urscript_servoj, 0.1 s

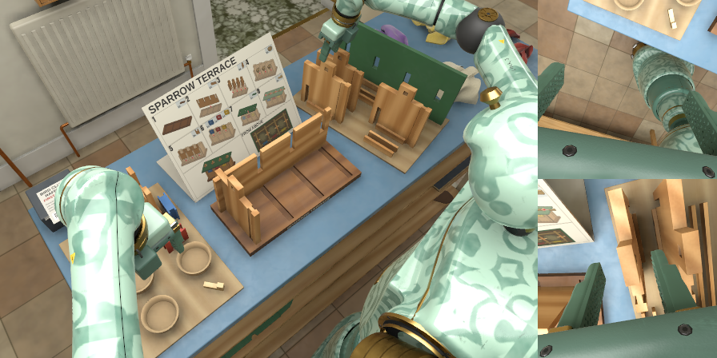R joints 101 45 -100 62 -113 92 -12, 610 -393 238, 21 1 -98, 2 -100 0, 44. L joints 143 62 -118 101 161 -128 83, 402 360 402, 0 0 -100, 0 -100 0, 110. Torso joints 425. Base. Camera 111 406 1005, 37 -41 -83, -74 -67 0
servoj([1.7705, 0.7940, -1.7467, 1.0753, -1.9765, 1.6010, -0.2146]) # right
rq_move(153) # right
servoj([2.4963, 1.0807, -2.0539, 1.7705, 2.8048, -2.2405, 1.4436]) # left
rq_move(0) # left
set_torso([0.425])
set_base([0.000, 0.000, 0.0000])

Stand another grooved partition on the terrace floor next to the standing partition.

servoj([1.7609, 0.7937, -1.7449, 1.0738, -1.9762, 1.5915, -0.2109]) # right
set_base([0.000, 0.000, -0.0001])
